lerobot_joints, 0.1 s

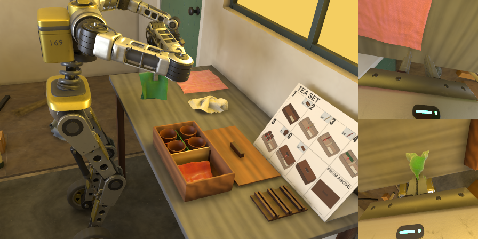R joints 77 31 -81 126 -99 98 91, 312 -74 178, 1 0 -100, 4 -100 0, 3. L joints 84 46 -103 77 90 -72 -58, 512 302 82, 0 0 -100, -100 -2 0, 32. Torso joints 435. Base. Camera -58 -1337 803, 31 79 -53, 94 -32 7
{"right_j1.pos": 76.5, "right_j2.pos": 31.4, "right_j3.pos": -81.5, "right_j4.pos": 126.3, "right_j5.pos": -98.8, "right_j6.pos": 97.9, "right_j7.pos": 91.3, "right_grip.pos": 2, "left_j1.pos": 83.9, "left_j2.pos": 46.4, "left_j3.pos": -103.4, "left_j4.pos": 76.7, "left_j5.pos": 89.9, "left_j6.pos": -71.9, "left_j7.pos": -58.1, "left_grip.pos": 29, "t1.pos": 434.9, "forward.pos": 0.0, "left.pos": 0.0, "turn_left.pos": 0.0}

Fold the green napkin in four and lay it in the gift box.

{"right_j1.pos": 76.4, "right_j2.pos": 41.0, "right_j3.pos": -79.9, "right_j4.pos": 129.4, "right_j5.pos": -97.6, "right_j6.pos": 97.6, "right_j7.pos": 85.0, "right_grip.pos": 0, "left_j1.pos": 84.0, "left_j2.pos": 46.4, "left_j3.pos": -103.4, "left_j4.pos": 76.8, "left_j5.pos": 89.9, "left_j6.pos": -71.9, "left_j7.pos": -58.0, "left_grip.pos": 29, "t1.pos": 434.9, "forward.pos": 0.0, "left.pos": 0.0, "turn_left.pos": 0.0}
